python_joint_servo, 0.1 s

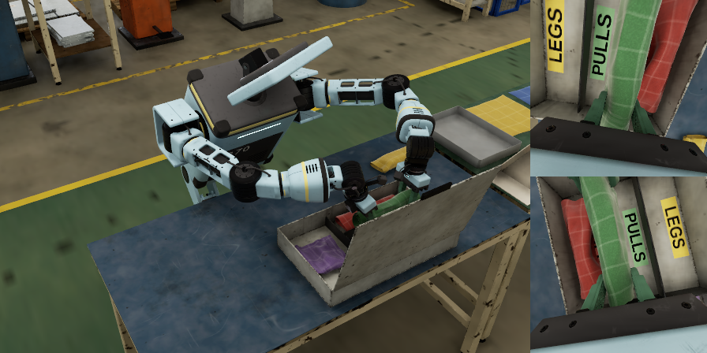R joints 119 -7 -82 55 93 -76 -26, 577 151 96, 1 38 -93, 100 -5 -1, 42. L joints 137 48 -109 84 105 -82 -61, 583 317 96, -1 -8 -100, -100 7 1, 40. Torso joints 341. Base. Camera 1538 -818 1272, -68 42 -61, 53 85 -1
right.servo_j([2.080, -0.122, -1.427, 0.960, 1.626, -1.322, -0.462])
right.gripper.move(0.042)
left.servo_j([2.394, 0.831, -1.897, 1.459, 1.838, -1.437, -1.057])
left.gripper.move(0.040)
torso.move(0.341)
base.move(0.000, 0.000, 0.000)

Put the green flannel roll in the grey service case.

right.servo_j([2.069, -0.141, -1.430, 0.910, 1.615, -1.308, -0.488])
right.gripper.move(0.032)
left.servo_j([2.371, 0.806, -1.894, 1.419, 1.834, -1.426, -1.070])
left.gripper.move(0.031)
